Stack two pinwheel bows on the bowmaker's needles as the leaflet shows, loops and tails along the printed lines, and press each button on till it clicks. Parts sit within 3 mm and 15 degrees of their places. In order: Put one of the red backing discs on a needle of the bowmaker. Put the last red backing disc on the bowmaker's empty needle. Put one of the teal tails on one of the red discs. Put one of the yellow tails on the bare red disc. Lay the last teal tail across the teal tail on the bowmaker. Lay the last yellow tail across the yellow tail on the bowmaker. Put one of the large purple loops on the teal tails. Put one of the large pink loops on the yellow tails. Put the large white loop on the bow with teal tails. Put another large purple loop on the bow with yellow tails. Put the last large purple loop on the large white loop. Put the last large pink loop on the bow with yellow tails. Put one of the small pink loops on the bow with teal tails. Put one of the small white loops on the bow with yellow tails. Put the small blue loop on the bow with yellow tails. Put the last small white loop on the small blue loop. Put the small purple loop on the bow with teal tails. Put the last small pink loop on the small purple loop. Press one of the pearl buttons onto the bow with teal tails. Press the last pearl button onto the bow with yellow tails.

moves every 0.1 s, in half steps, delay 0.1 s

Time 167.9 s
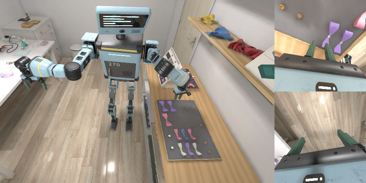C544 R328688438500600500600500497110e405638435 L603719462500600500404500472031e546618433

L472554487500506502500
L489544495
L496528499500502500500
L500512500
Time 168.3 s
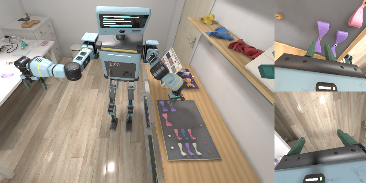C544 R329687438500600500600500497110e405638435 L597729459500600500403500476031e545624432

hold
hold
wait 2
L502512499
L504522499
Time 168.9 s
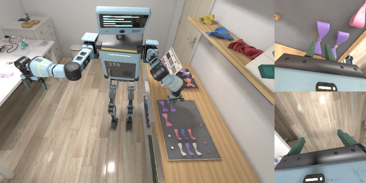C544 R329687438500600500600500497110e405638435 L597730459500600500403500476031e545625432

L504528499
L502530499
L502526500
L500516500
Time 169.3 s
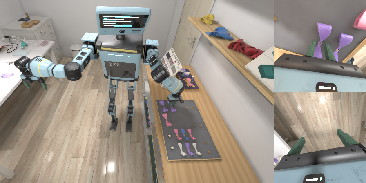C544 R329687438500600500600500497110e405638435 L598736459500600500403500476031e547629431

L500508500
L500504500
hold
L500502500500500500470
